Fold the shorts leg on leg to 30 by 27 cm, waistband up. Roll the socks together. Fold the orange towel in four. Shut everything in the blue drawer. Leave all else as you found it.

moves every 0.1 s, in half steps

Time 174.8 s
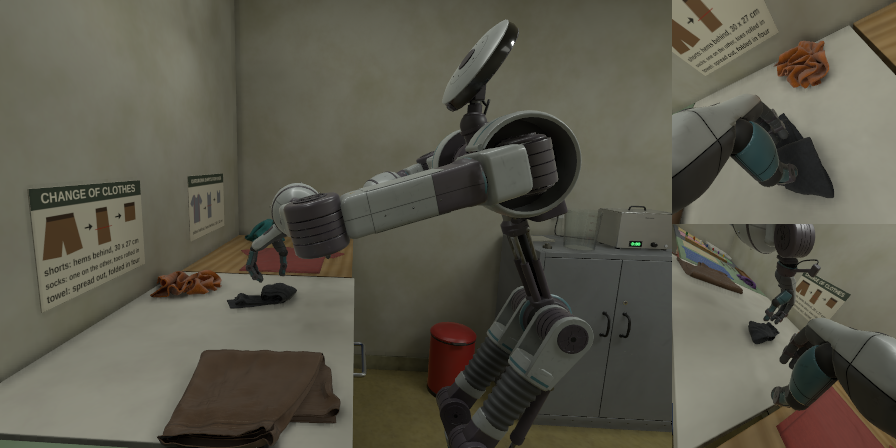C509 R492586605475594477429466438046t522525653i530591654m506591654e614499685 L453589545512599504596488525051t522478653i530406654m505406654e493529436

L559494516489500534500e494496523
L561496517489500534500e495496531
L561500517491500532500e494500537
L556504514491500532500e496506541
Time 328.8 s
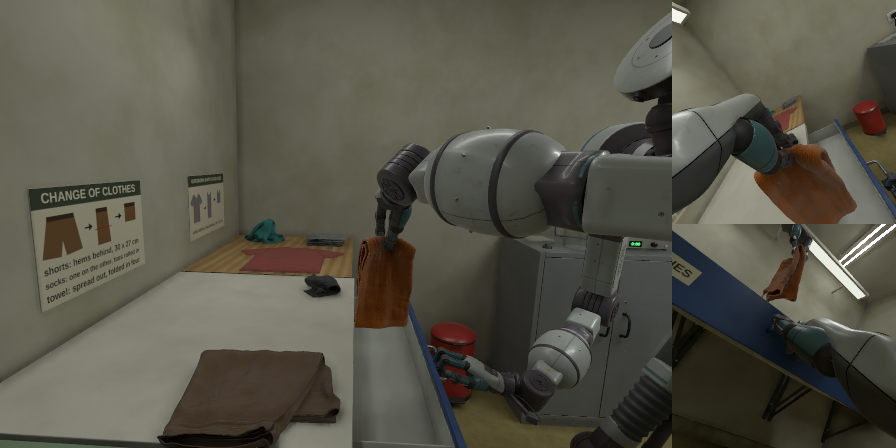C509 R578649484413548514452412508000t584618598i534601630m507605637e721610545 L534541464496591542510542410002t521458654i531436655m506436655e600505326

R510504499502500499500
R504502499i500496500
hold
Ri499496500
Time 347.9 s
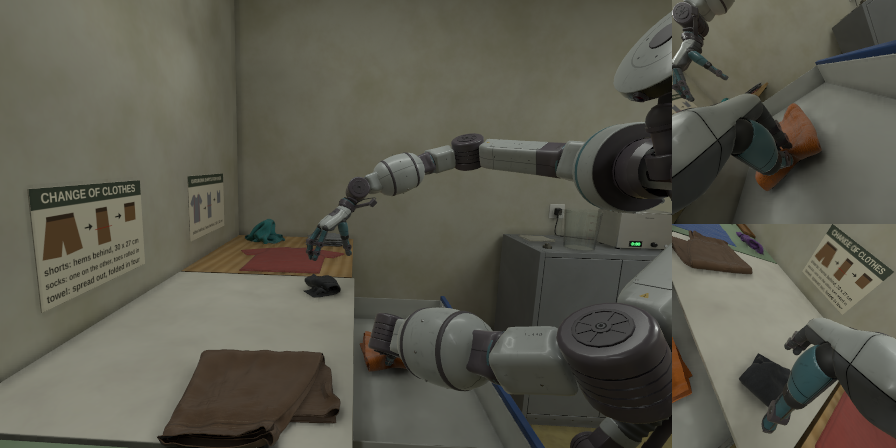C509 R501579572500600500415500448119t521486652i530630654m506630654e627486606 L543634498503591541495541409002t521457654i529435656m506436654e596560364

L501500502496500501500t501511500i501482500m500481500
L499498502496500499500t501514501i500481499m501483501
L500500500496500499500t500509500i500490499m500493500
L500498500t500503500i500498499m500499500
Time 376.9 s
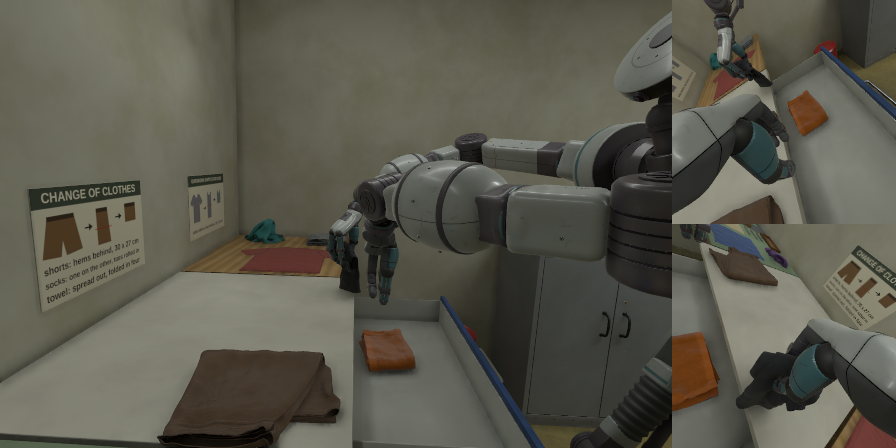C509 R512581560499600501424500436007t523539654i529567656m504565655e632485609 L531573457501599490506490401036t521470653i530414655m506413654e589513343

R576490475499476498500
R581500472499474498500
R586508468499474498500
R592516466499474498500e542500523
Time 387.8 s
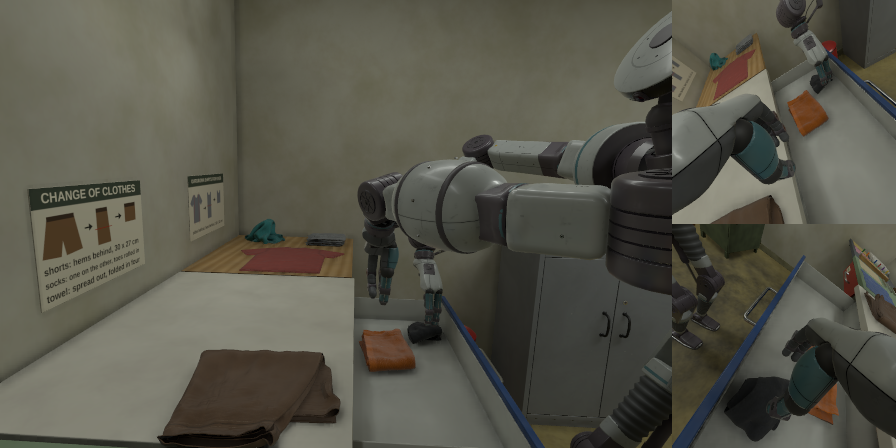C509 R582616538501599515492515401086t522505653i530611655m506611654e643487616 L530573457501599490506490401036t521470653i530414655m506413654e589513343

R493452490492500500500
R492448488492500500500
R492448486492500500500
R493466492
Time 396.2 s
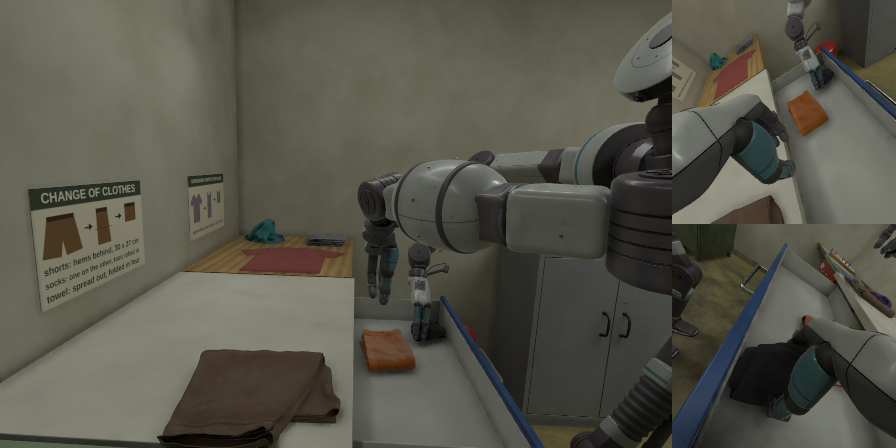C509 R580637552500600500477500403092t521502653i530614654m506614654e649502619 L530573457501599490506490401036t521470653i530414655m506413654e589513343

R500494500502502499500
R500492500
R499486498502500499500
R501484498504500499500
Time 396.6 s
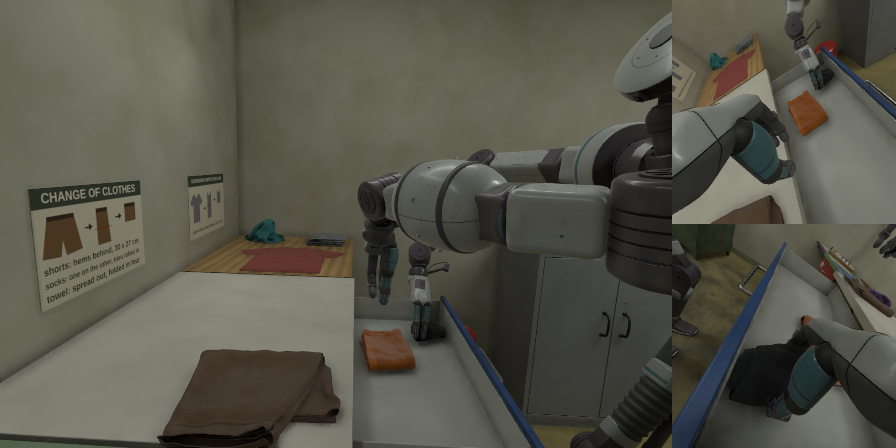C509 R580636552500600501476501403092t521502653i530614654m506614654e648500620 L530573457501599490506490401036t521470653i530414655m506413654e589513343

R499474496
R499468496504500499500
R499460496
R497454497504500499500
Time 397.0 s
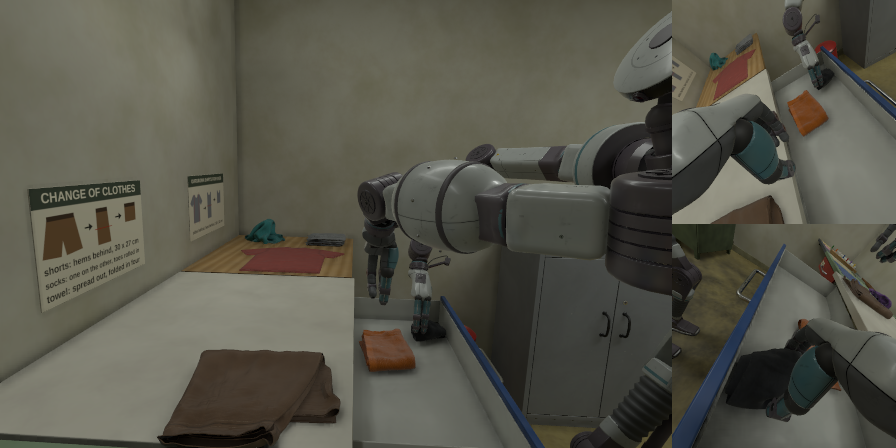C509 R580630551500600503476503403092t521502653i530614654m506614654e649495620 L530573457501599490506490401036t521470653i530414655m506413654e589513343

R496450495
R495448491504498499500
R494448487502496499500
R495450483502494499500e494466493
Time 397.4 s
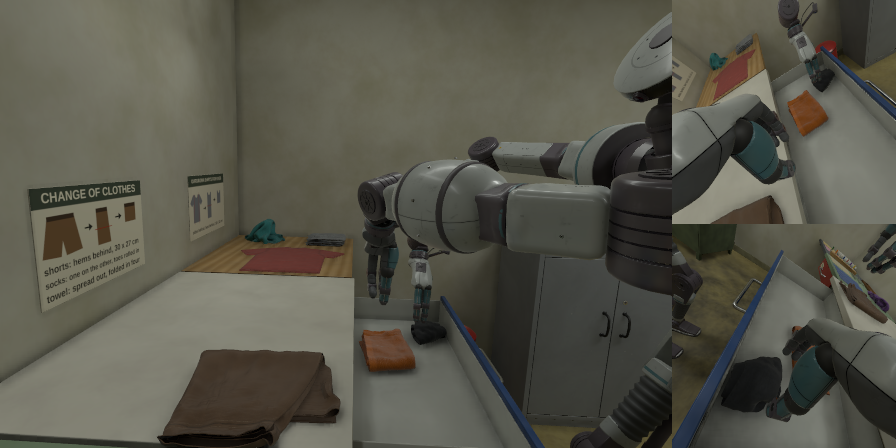C509 R579619550501600505477505403092t521502653i530614654m506614654e650488620 L531573457501599490506490401036t521470653i530414655m506413654e589513343

R493450475499494498500
R490448465499492498500
R489450457499492498500
R485446450500492500500
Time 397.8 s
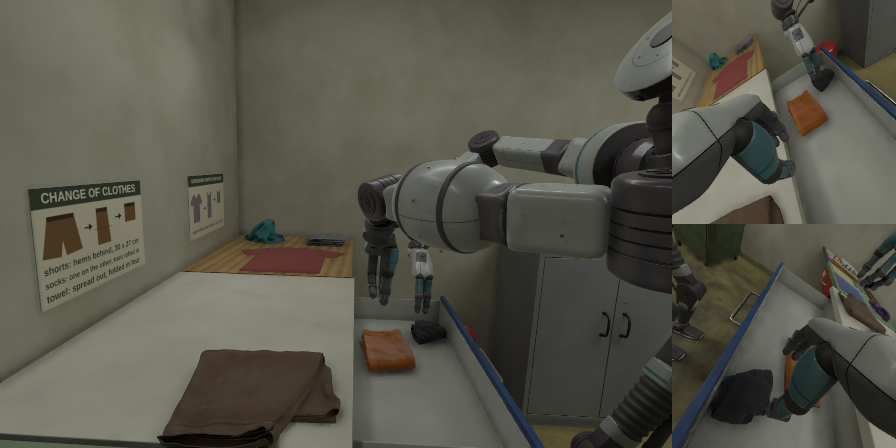C509 R577609544501600505482505402092t521502653i530614654m506614654e648482618 L531573457501599489506489401036t521470653i530414655m506413654e589513343

R483446444500492500500
R483448444500492500500
R491466463
R495486485
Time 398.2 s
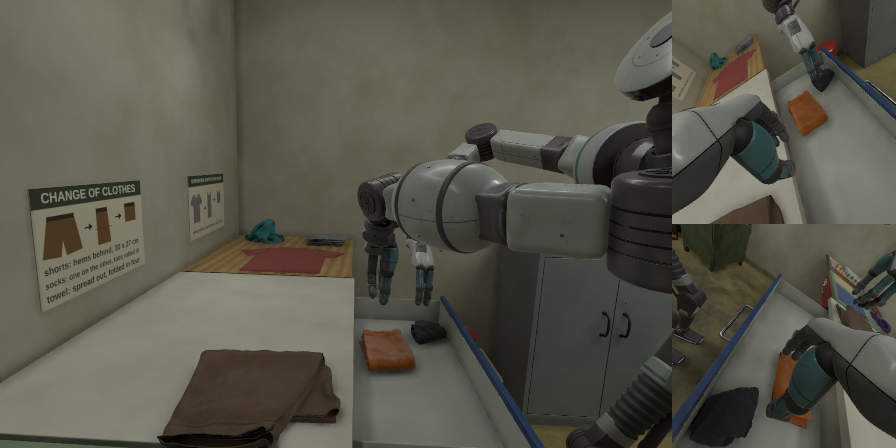C509 R574599533500600506487506401092t521502653i530614654m506614654e643476615 L530573457501599490506490401036t521470653i530414655m506413654e589512343

R500500500
hold
hold
hold
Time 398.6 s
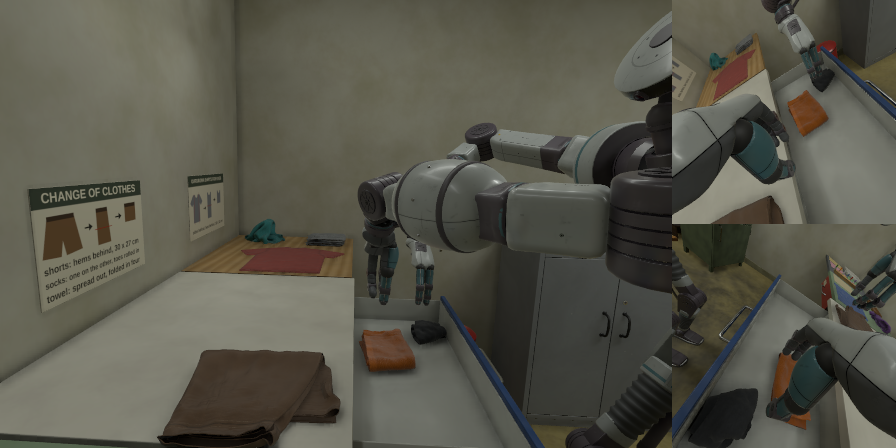C509 R574599534501600505487505401092t521502653i530614654m506614654e643476615 L531573458501599489506489401036t521470653i530414655m506413654e589512343

B503500500
B513500500
B528500500
B544500501
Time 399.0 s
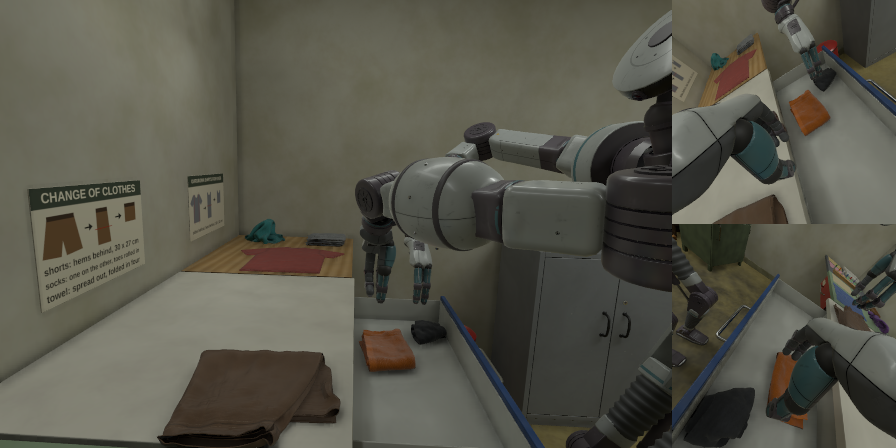C509 R571598534500600505487505401092t521502653i530614654m506614654e638476615 L527572458500599490506490401036t521470653i530414655m506413654e584512343

B555500501
B560500501
B558499501
B549499501
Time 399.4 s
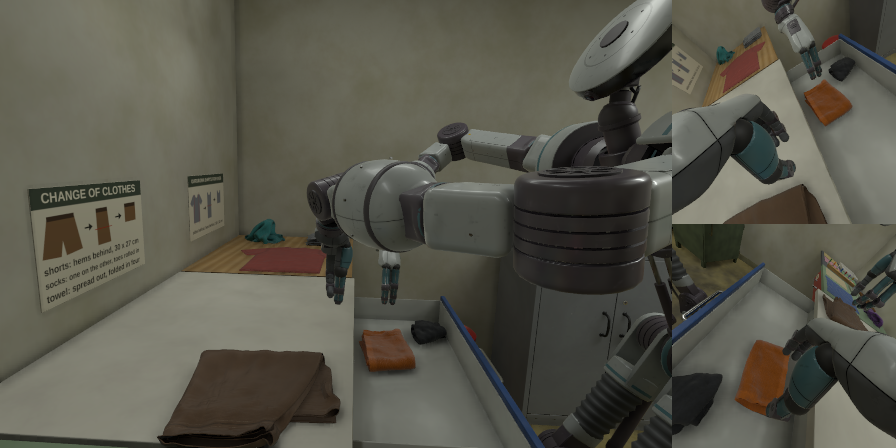C509 R548600535501600505487505401092t521502653i530614654m506614654e615476616 L505574459501599490506489401036t521470653i530414655m506413654e562513345

B534500501
B516500500
hold
hold
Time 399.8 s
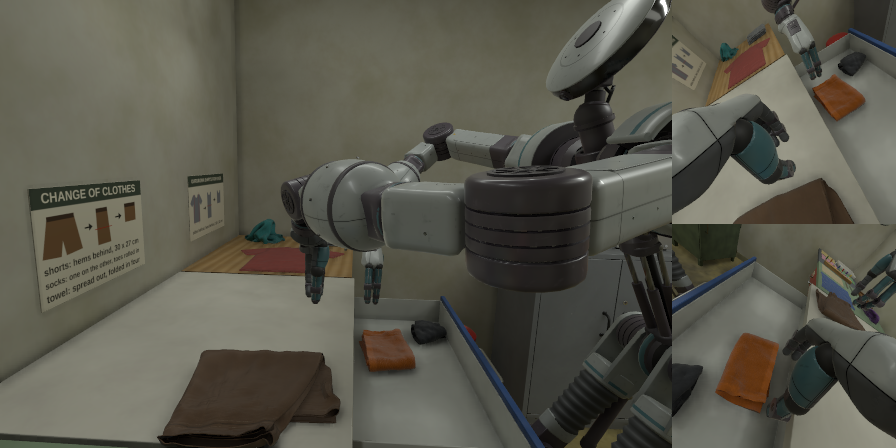C509 R536600536501600505487505401092t521502653i530614654m506614654e605476617 L492574460501599490506489401036t521470653i530414655m506413654e552513345

hold
hold
hold
hold
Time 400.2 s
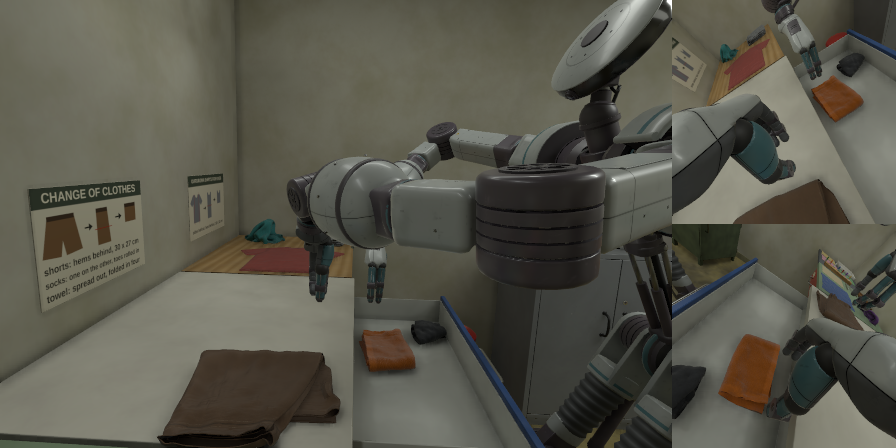C509 R538599536500600505487505401092t521502653i530614654m506614654e606476617 L495573460501599490506490401036t521470653i530414655m506413654e553512345

hold
hold
hold
hold
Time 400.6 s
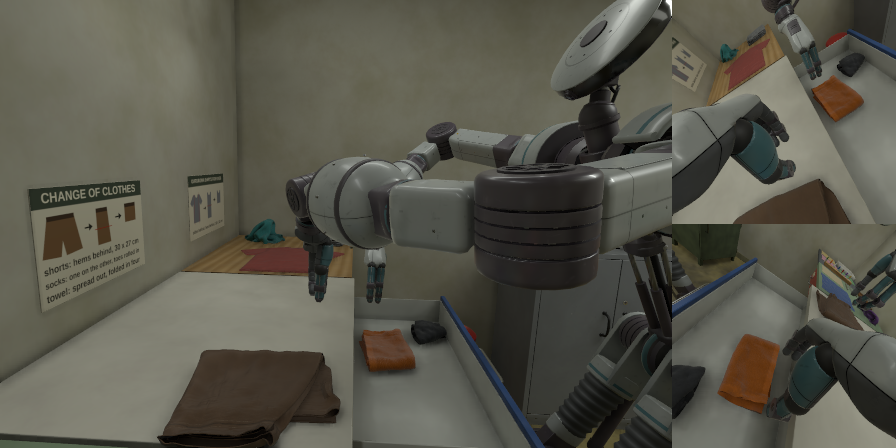C509 R537599536500600505487505401092t521502653i530614654m506614654e606476617 L494573459501599490506490401036t521470653i530414655m506413654e553512345

R496486495t500503500i500496500m500497500 L477502492t500502500i500498500m500498500
R494468487498498501500t500507500i500492500m500494500 L456502484498500499500
R490454482496498501500t500510500i500490500m500490500 L439502477
R492450479496498499500t500511500i500489500m500489500 L434504476496500501500
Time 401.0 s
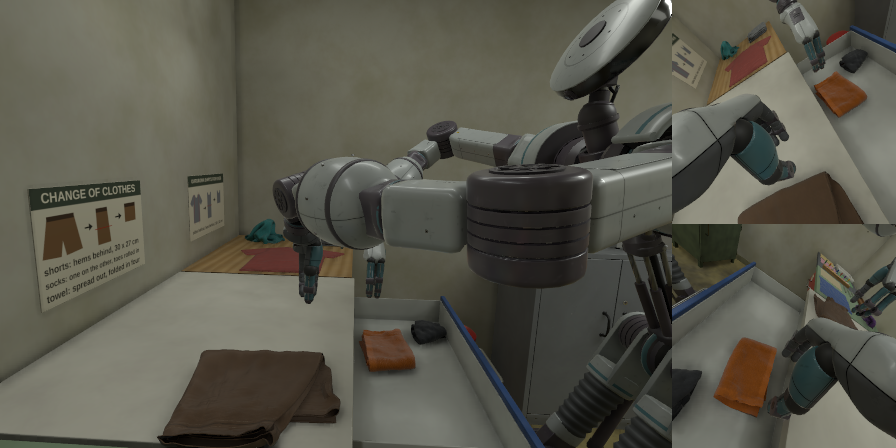C509 R536594534500600504488504401079t521508653i530606654m506608654e607474617 L487573457501599489506489401040t521472653i530412655m506412654e551513348

R489448476496498499500t500511500i500489500m500489500 L428506476496500501500
R485446471t500510500i500489500m500489500 L424506475494500502500
R484446467496496501500t500510500i500489500m500489500 L417510473
R483444465496496499500t500509500i500495500m500494500 L415512473496500499500
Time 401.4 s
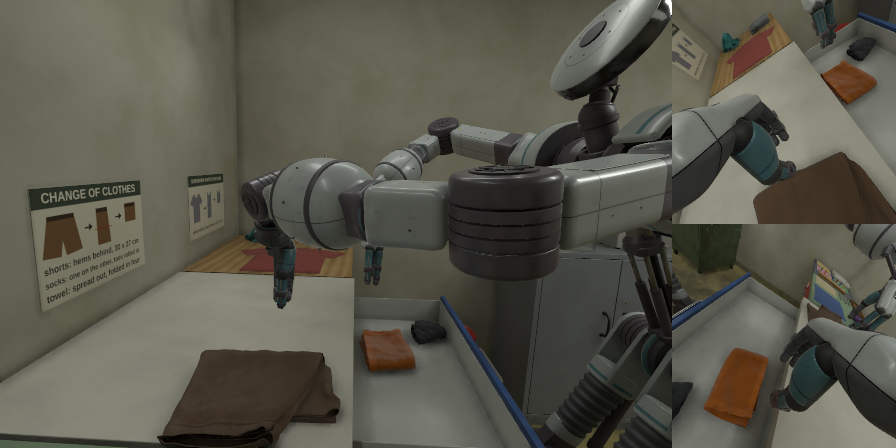C509 R534583528500600502489502401053t521520653i530593654m506594654e606471616 L472575451501599486506486401040t521472653i530412655m506412654e548513354

R481446464496496499500t500507500i500496500m500495500 L415516475494500500500
R478446463496498499500t500502500i500498500m500496500e483476484 L416520477
R478452461494498502500t500498500i500500501m499500500e483478484 L419528480494500502500
R478454461494498502500t500507498i500495499m500497499 L423534481494500502500
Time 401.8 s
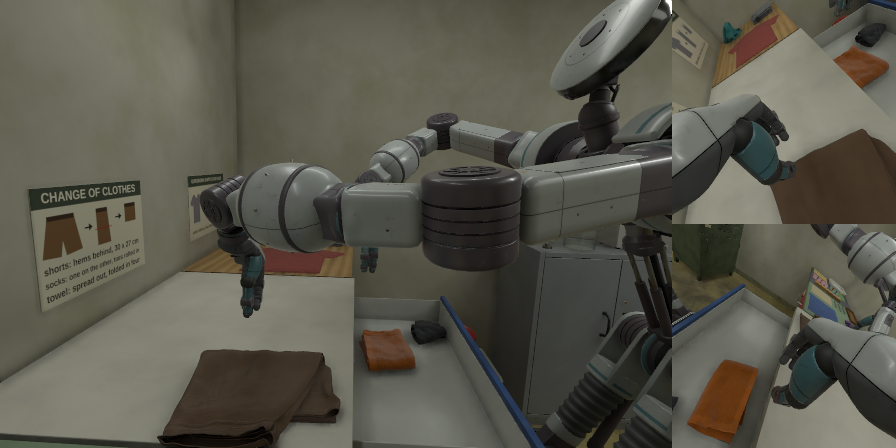C509 R530574522500600499491499400043t522526653i530589654m506589654e603466613 L457578447502599484506484402040t521472653i530412655m506412654e543514367

R478462461496496499500t500501500i500499500m500499500 L430538483494500502500
R477462463496496499500t500504500i500496500 L435534484494500502500
R480470466t501511499i500493499m500496500 L440534489
R483476472496500501500t500501500i500499500m500499500 L451532490
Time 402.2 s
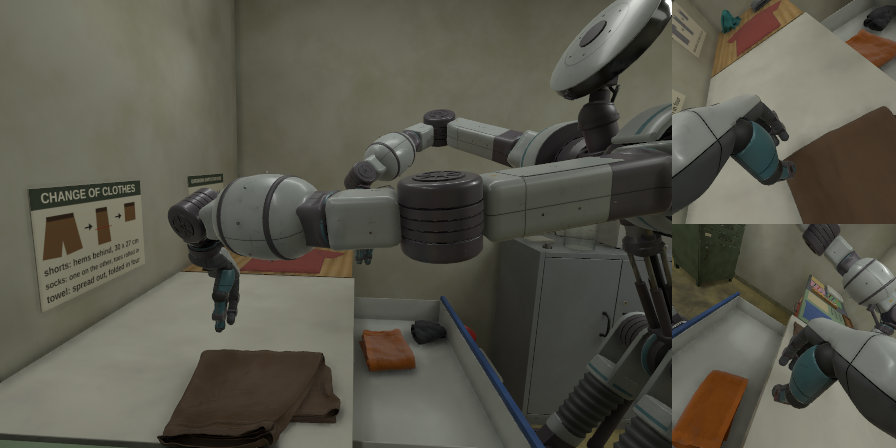C509 R526566513500600496494496400038t522529653i530586655m506588654e598464609 L443585443502598481505481402040t521472653i530412655m506412654e538516383

R489484483t500497500i500503500m500501500 L471520494497500503500
R496494493t499493501i500506501 L489506499
hold
L500498500
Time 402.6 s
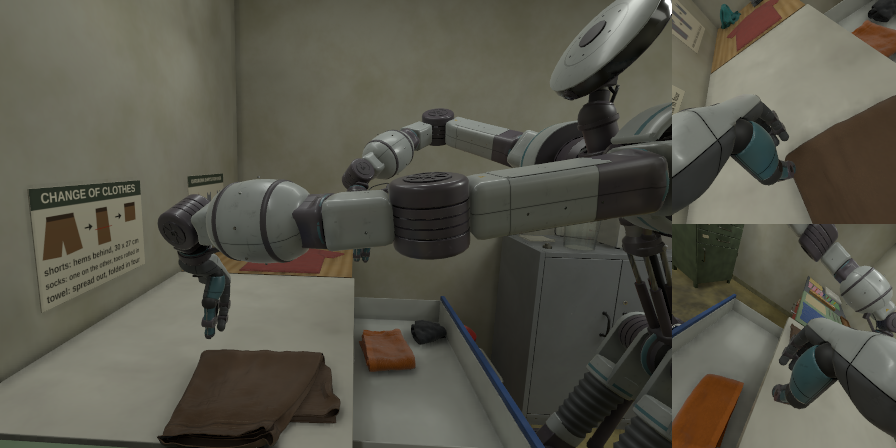C509 R523563510500600495493495400039t521529653i530588655m506588654e597464609 L438588442502598480506480402040t521472653i530412655m506411654e537516389

hold
hold
R499500502
R500498506
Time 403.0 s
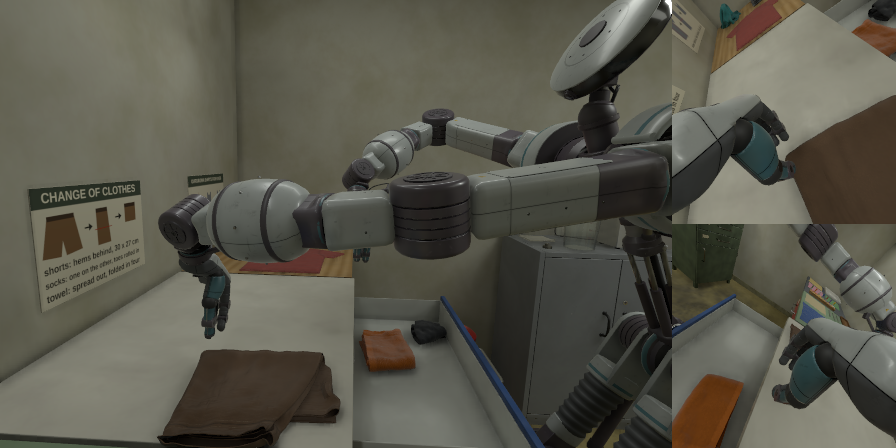C509 R524563511500600495493495400040t521528653i530588655m506588654e597464609 L438588442501598479506479402040t521472653i530412655m506411654e537516389

R500494513500502500500
R499492519500504500500
R499492525500506500500
R500492529498508501500e527492515
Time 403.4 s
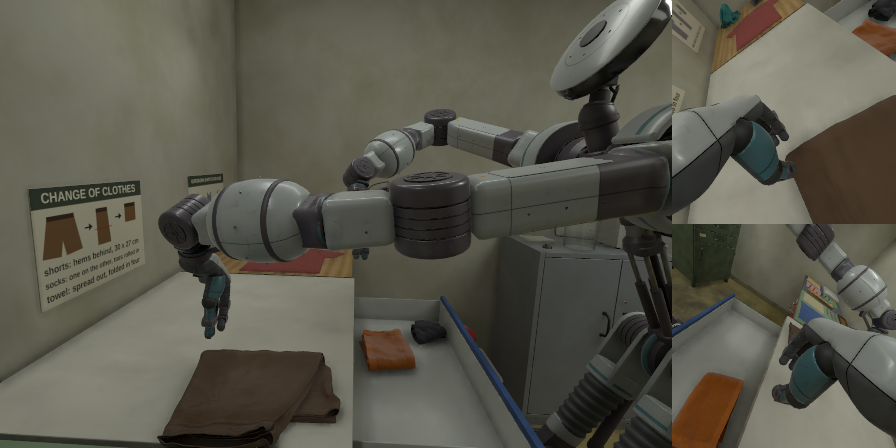C509 R523562514499600495491495401040t521528653i530588655m506588654e600464610 L438588442501598480506479402040t521472653i530412655m506411654e537516389

R500488534499510502500e532490516
R501484537499512502500
R502486541500512500500
R503484545498512501500
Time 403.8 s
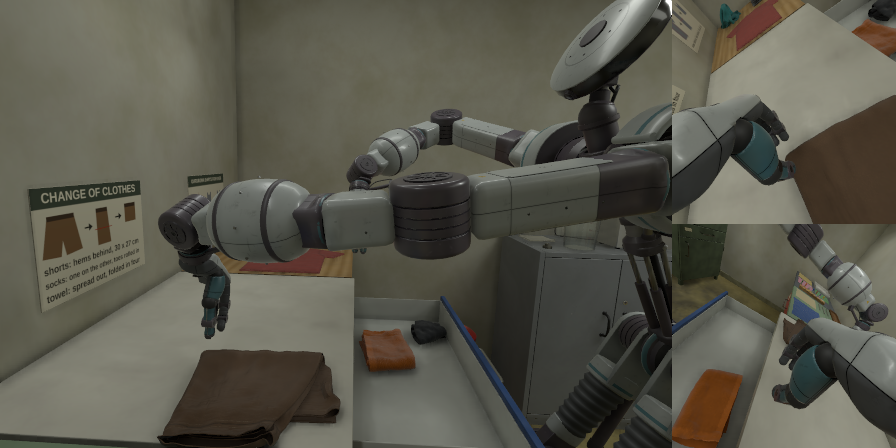C509 R523559521498600494483494402040t521528653i530588655m506588654e607463614 L438588442501598480506479402040t521472653i530412655m506411654e537516389

R504484549498514501500e547502524
R507484552496516501500e553498524
R507482552496516501500
R510482553494516502500
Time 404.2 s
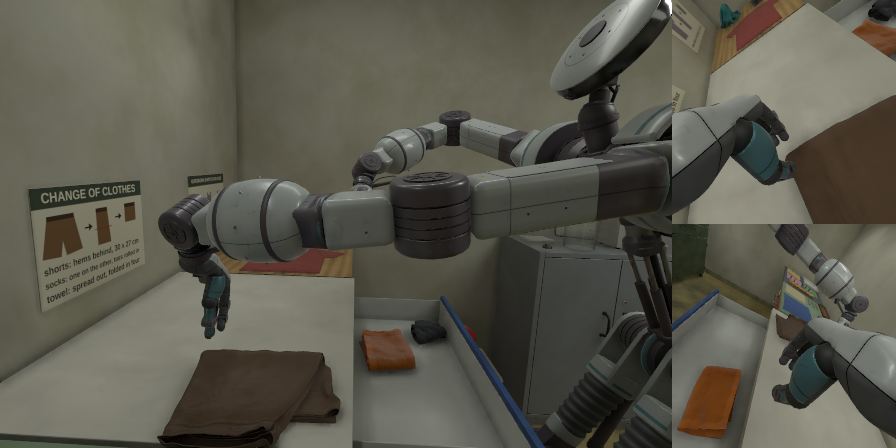C509 R524556531496600492473491404040t521528653i530588655m506588654e618464619 L438588442501598480506479402040t521472653i530412655m506411654e537516389

R510484553494518502500e562516527
R512484555494518500500e564518527
R515484552492518500500e566518524
R517486549490518501500e568528526
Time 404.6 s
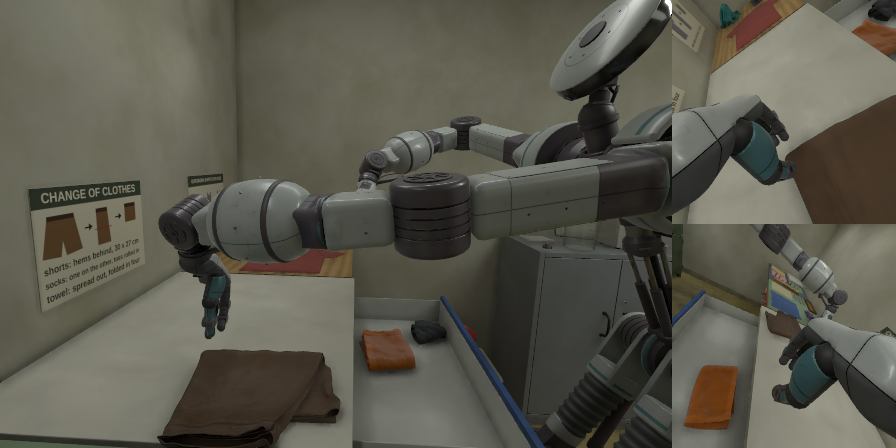C509 R527552542494599487462486409040t521528653i530588655m506588654e631468625 L438588442501598479506479402040t521472653i530412655m506411654e537516388

R518490545488518502500e566538524
R518492540488518502500e565544522
R520494538485518500500e569548521
R519496534484518501500e566554518
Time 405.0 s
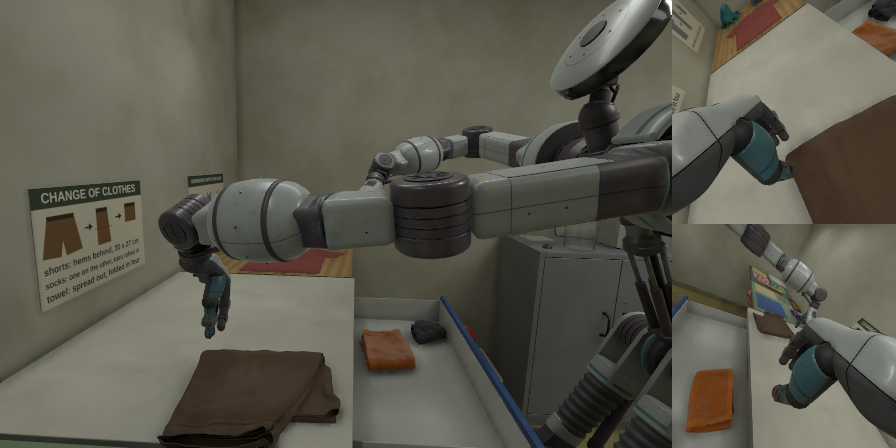C509 R530550550491597479450478416040t521528653i530588655m506588654e644476630 L438588442501598480506479402040t521472653i530412655m506411654e537516389

R517498528484516501500
R516502525484514501500
R513508523484514501500e550578508
R511512522484512501500e545578505
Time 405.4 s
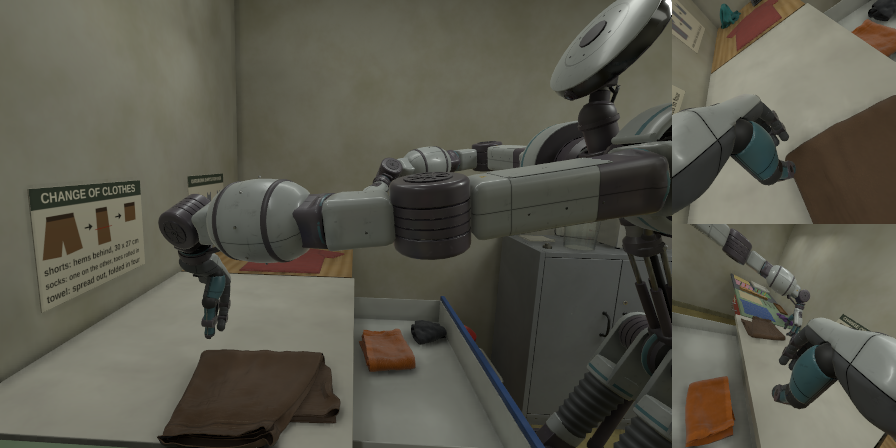C509 R533550555487594469442468425040t521528653i530588655m506588654e656491632 L438588442501598479506479402040t521472653i530412655m506411654e537516389

R506518521484510501500e540580501
R504528520485508500500e532590497
R499532517488506502500e523600493
R492536515490504503500e516602489
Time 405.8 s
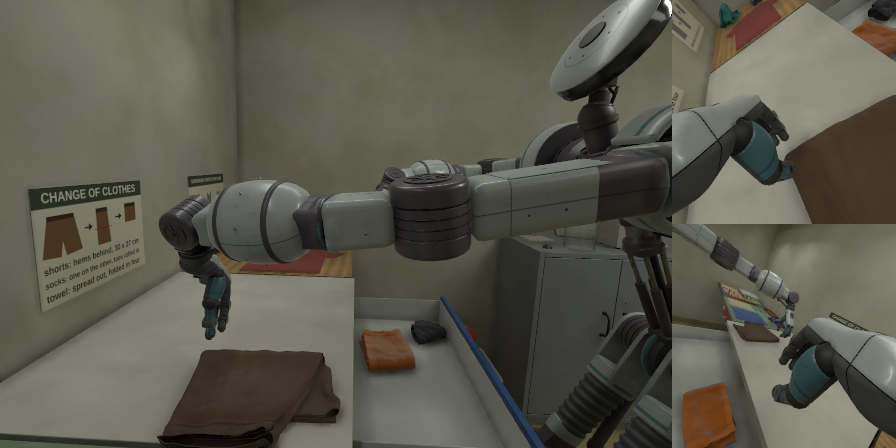C509 R534554559485591461438460432040t521528653i530588655m506588654e663508632 L438588442501598479506479402040t521472653i530412655m506411654e537516388

R491548511492502500500e506600486
R487552506494500500500e497598482
R480554497496498499500e485598477
R478556488496496499500e477598473
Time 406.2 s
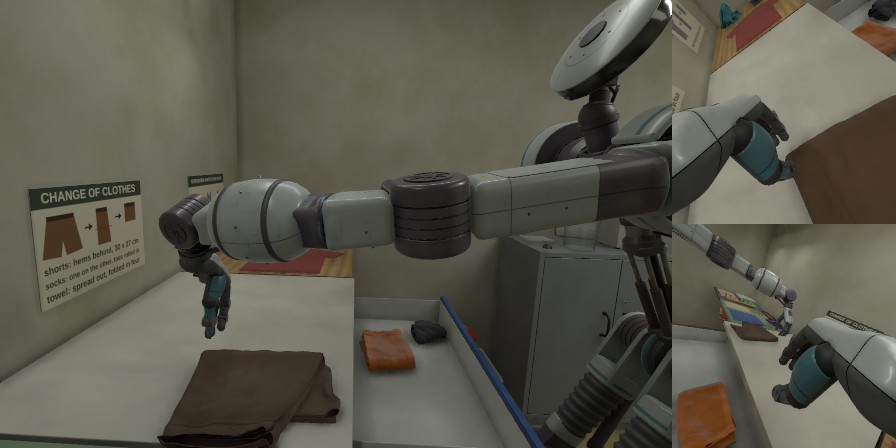C509 R532565560484588456438457435040t521528653i530588655m506588654e662529629 L438588442501598479506479402040t521472653i530412655m506411654e537516389

R474556476496496499500e467594468
R471554465496494499500e460592464
R465550454498490501500e451586460
R464550444498488501500e442582459
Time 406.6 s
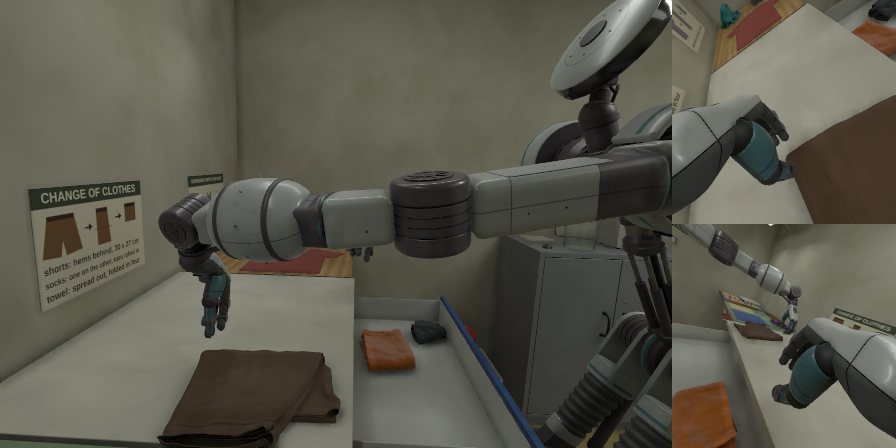C509 R526576553487587453441455433040t521528653i530588655m506588654e654548621 L438588442501598479506479402040t521472653i530412655m506411654e537516389

R462544434500488500500e437574456
R459540425499488498500e429568452
R456530417500486500500e424560448
R457530413502484499500e419554445
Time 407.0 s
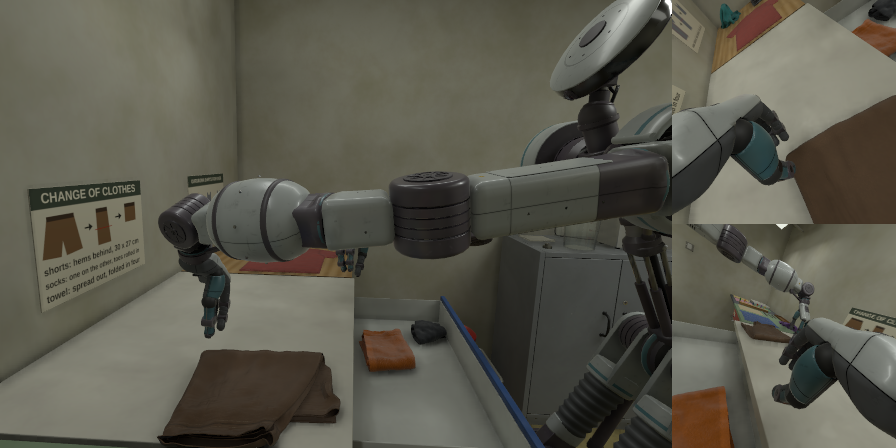C509 R518584538492587451447455428040t521528653i530588655m506588654e640562612 L438588442501598479506479402040t521472653i530412655m506411654e537516389

R456522409502482501500e416548444
R457516404505482503500e414540442
R458510400505482503500
R461504399507482502500
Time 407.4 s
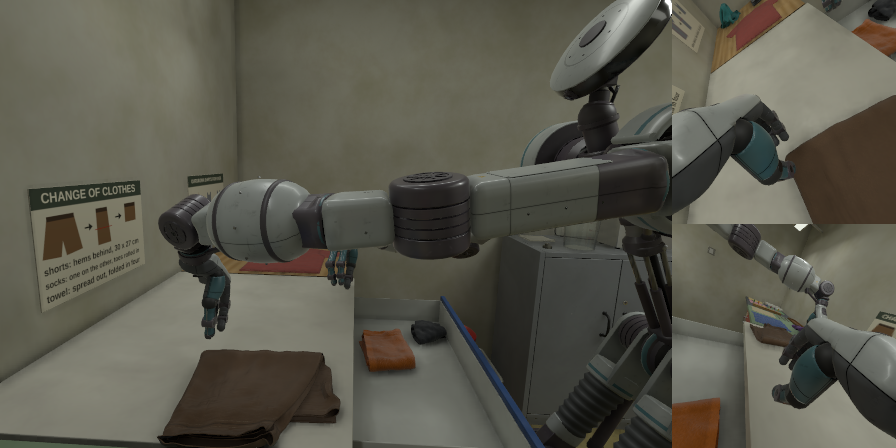C509 R509588519498588453457456421040t521528653i530588655m506588654e623570600 L438588442501598479506479402040t521472653i530412655m506411654e537516389

R463500398507482502500
R466494400507482504500
R468492401509482503500
R471488404510482505500
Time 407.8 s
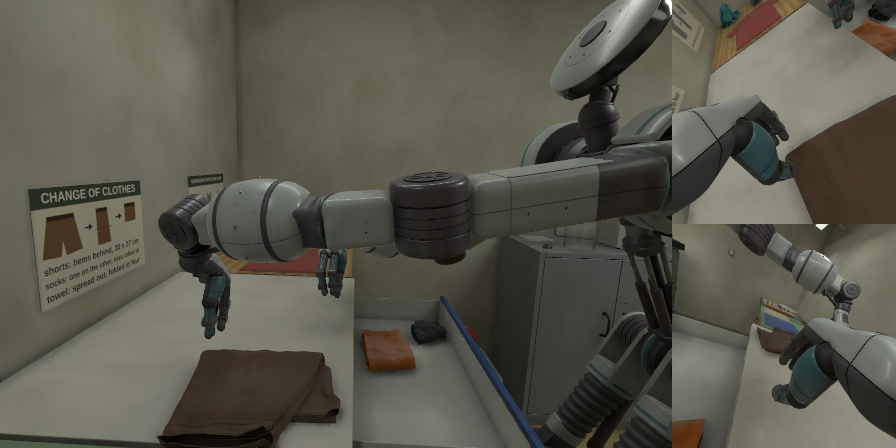C509 R503587499502590457468460414040t521528653i530588655m506588654e606573588 L438588442501598479506479402040t521472653i530412655m506411654e537516389

R474486406510482505500
R478484411510482505500
R481480414512484505500
R483480422512486507500
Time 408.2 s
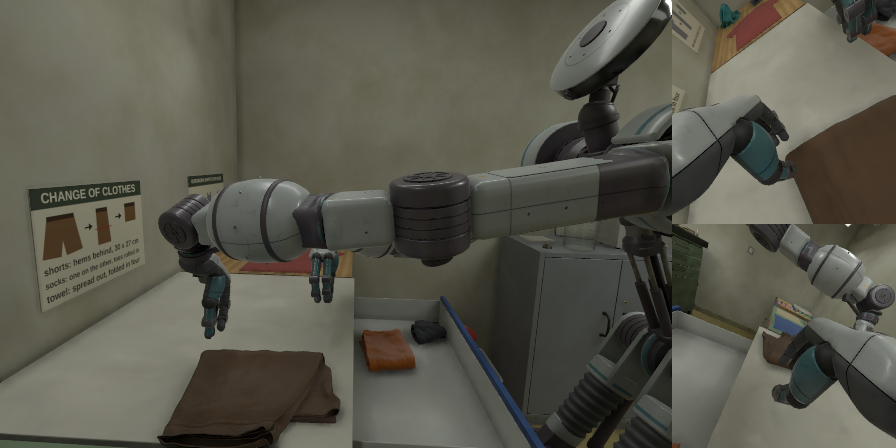C509 R498585481504593465481466408040t521528653i530588655m506588654e591571576 L438588442501598479506479402040t521472653i530412655m506411654e537516389

R484480425511486507500
R488482431510486505500
R489480436510488505500
R491482442510490505500
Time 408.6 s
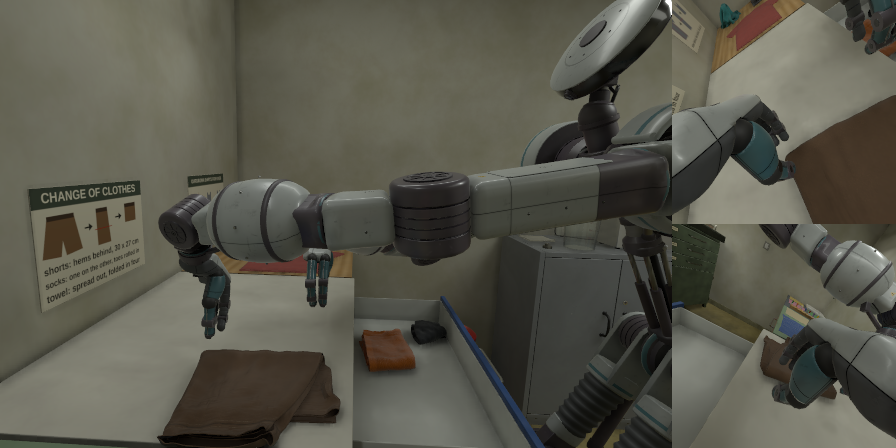C509 R495581467504596472491473404040t521528653i530588655m506588654e580567567 L438588442501598479506479402040t521472653i530412655m506411654e537516389

R493482448510490505500
R495484454508490506500
R496484459507492504500
R496488466507494504500
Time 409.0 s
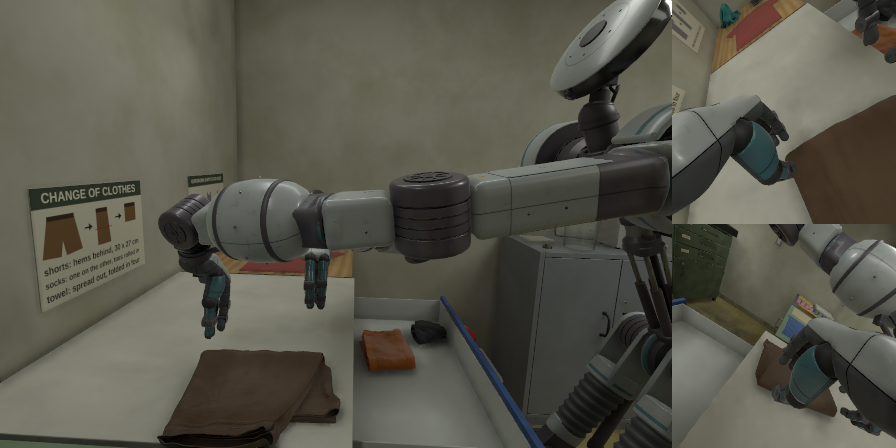C509 R494578458502598479498479402040t521528653i530588655m506588654e573563560 L438588442501598479506479402040t521472653i530412655m506411654e537516389

R495488470505494503500
R498492478505496503500
R499494484503498503500
R499496490502498501500
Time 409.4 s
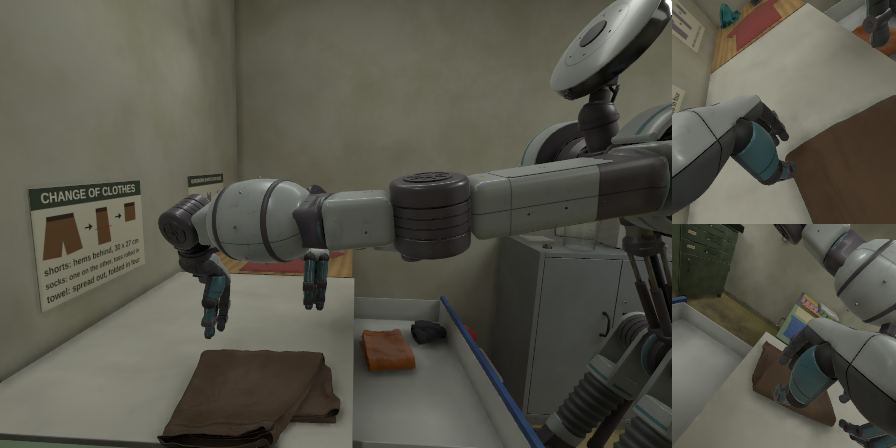C509 R493576453501598482502482402040t521528653i530588655m506588654e569561556 L438588442501598479506479402040t521472653i530412655m506411654e537516389

R498496494
R499498498
hold
hold
hold
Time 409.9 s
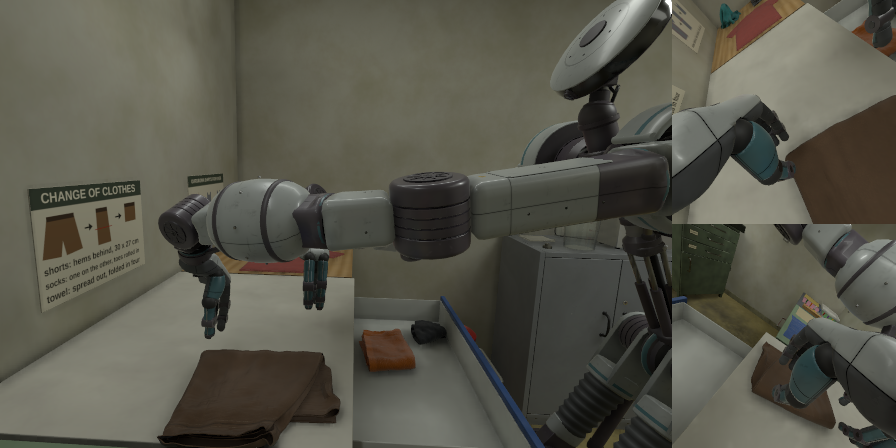C509 R493576452501598483502483402040t521528653i530588655m506588654e569561555 L438588442501598479506479402040t521472653i530412655m506411654e537516389

R497518497496500501500t500498500i500502500m500502500 L504506505498500499500t500503500i500497500m500498500
R495538491492500500500t500497500 L507512510496502499500
R495550489490500501500i500502500 L508518514494502500500i500498500
R493546490490500501500m500501500 L506518513492502500500
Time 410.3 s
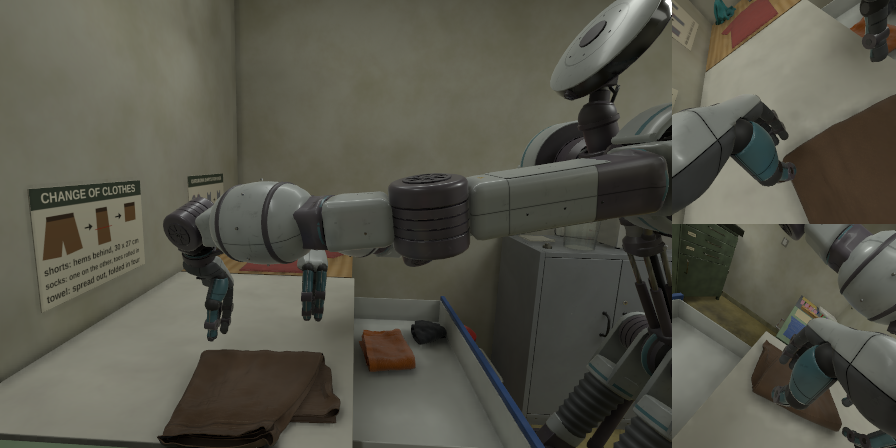C509 R492582451501598478502478402044t521526653i530590655m506590654e571565554 L439590443501597477505477403045t521475653i530409655m506410654e537517390

R495542489490500501500 L506516513494502500500
R497544490489500499500 L507518510494502500500
R498542492490500501500 L506520505494502500500
R498542494492500500500 L503522503494502500500
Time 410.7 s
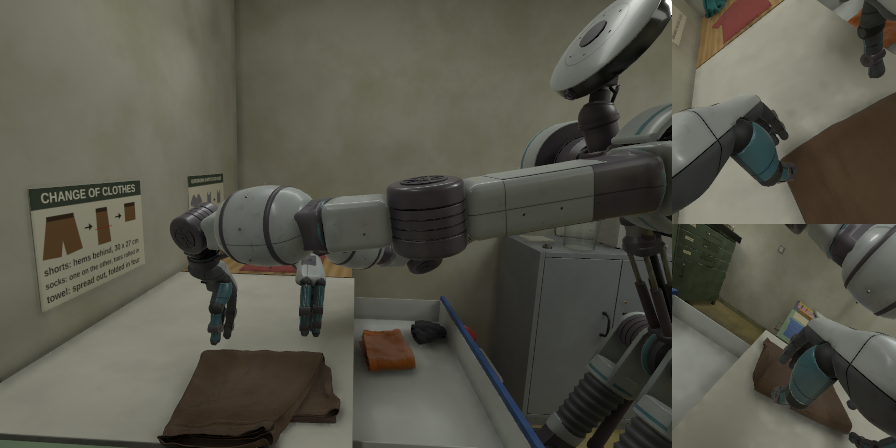C509 R491591448501596471503471404045t521525653i530591655m506591654e574570551 L440594445501596472503472404045t521475653i530409655m506410654e537518392

R499538496494500500500 L501524502496502499500
R499538498496500499500 L501524502
R499536498496500501500 L501524502
R499534496496500501500 L500526500498500501500
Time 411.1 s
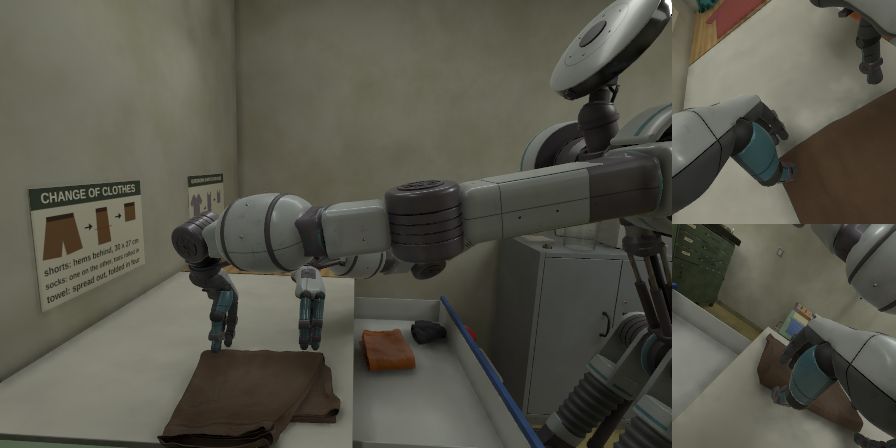C509 R491598448501595467503467405045t521525653i530591655m506591654e577574550 L440599446501595470503470405045t521475653i530409655m506410654e537520395

R499532496 L500526500
R499532498498500499500 L500526500498500501500
R502520499498500501500 L500518500
R500508500
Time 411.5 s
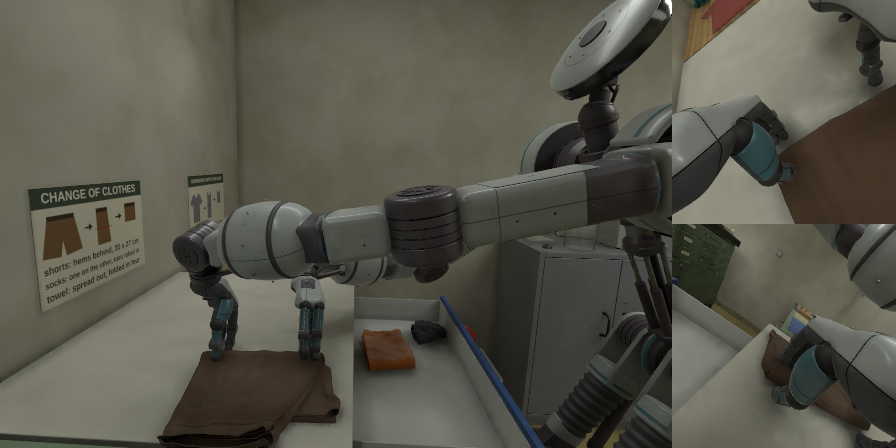C509 R491604447501594466503466406045t521525653i530591655m506591654e579577548 L440604445501595469503469405045t521475653i530409655m506410654e537522397

hold
hold
hold
R501502498504500499500t500504500i500496500m500497500 L499504498504500499500t500496500i500504500m500503500
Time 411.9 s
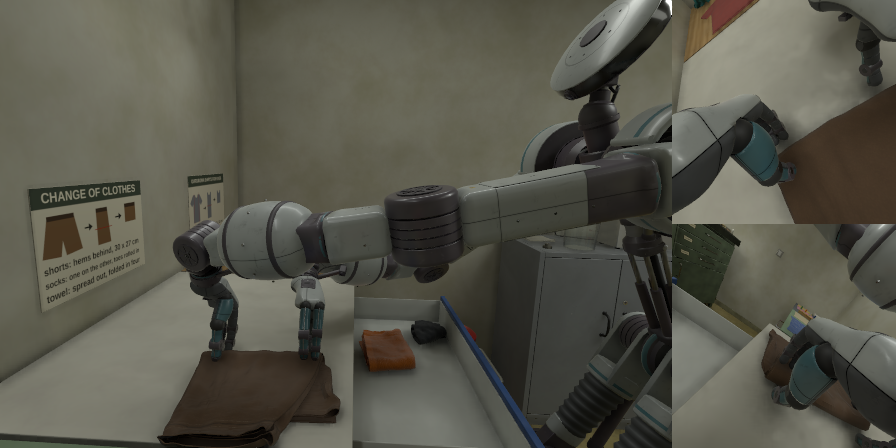C509 R491604447500594466503466406045t521525653i530591655m506591654e579577548 L440603445501595469503469405045t521475653i530409655m506410654e537522397

R502504493510502499500t500505500i500494500m500495500 L499506496506500500500t500495500i500505500m500505500
R502504491513502500500t500505500i500494500 L498506494508500500500i500505500
R502504491513500500500t500504500i500494500m500495500 L500504494508500500500t500496500i500505500m500505500
R500504492t500504500i500494500m500495500 L500502492506500500500t500496500i500505500m500505500
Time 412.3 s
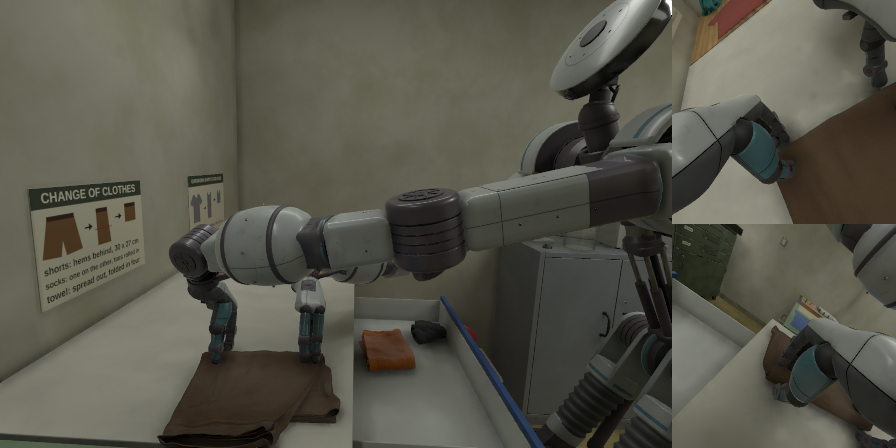C509 R492605446501596474502474404032t521531653i530583655m506585654e577575548 L440605444501597475503475403034t521470653i530416655m506416654e538523396

R500504492t500504500i500494500m500495500 L500504494i500505500m500505500
R500504494t500504500i500494500m500495500 L500504494t500496500i500505500m500505500
R500502494t500504500i500494500m500495500 L500504494t500496500i500505500m500505500
R500502494t500504500i500494500m500495500 L500502492t500496500i500505500m500505500
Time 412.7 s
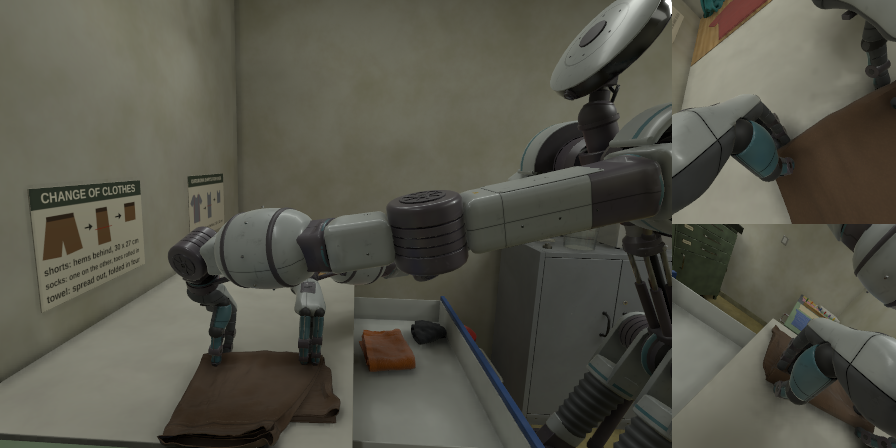C509 R492605445501597474502474403022t521535653i530576655m506578654e576575547 L440605443501597475503475403023t521465653i530422655m506422654e538524394

R500502494t500505500i500493500m500495500 L500502494t500496500i500506500m500505500
R501504496t500505500i500493500m500495500 L500502494t500496500i500506500m500505500
Rt500506500i500493499m500495500 Lt500496500i500506500m500505500
Rt500506500i500492499m500495500 L499502498t500495500i500507500m500505500
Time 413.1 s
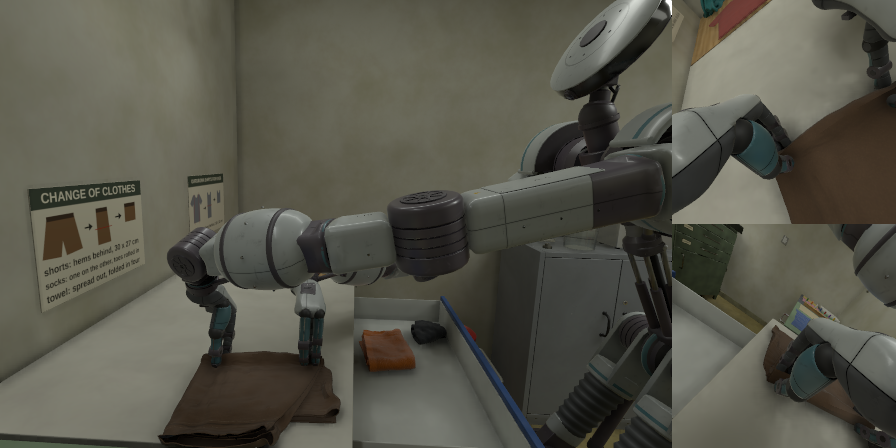C509 R492605444501597474502474403013t521538654i530569655m506574655e576575546 L440605442501597475503475403015t521462653i530427655m506427655e538524393

Rt501508499i500492499m500494499 Lt500494500i500507499m500505500
Rt501503499i500493499m500494499 Lt500494500i500508499m500506500
R499502498i500495499m500494499 Lt500498499i500509499m500506499
Ri500498499m500494499 Lm500507499
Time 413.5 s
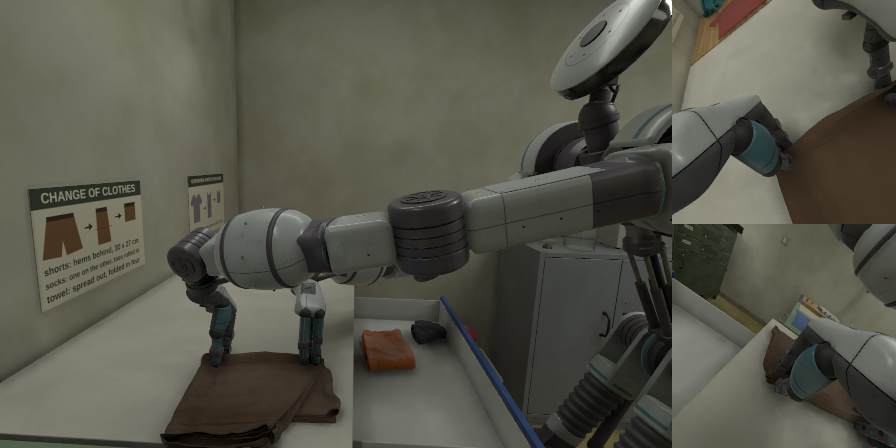C509 R492605444501597474502474404009t521537654i530565655m505569655e576575546 L440605442501597475503475403009t521462654i530433656m506432655e538524394

Rm500494499 Li500502499m500507499
Rm500493499 Lm500506499
Rt501511498i500494498m501497498 Lt500489498i500509497m500503498
Rt503524493i499485495m501493496 Lt502474493i499517494m501506496
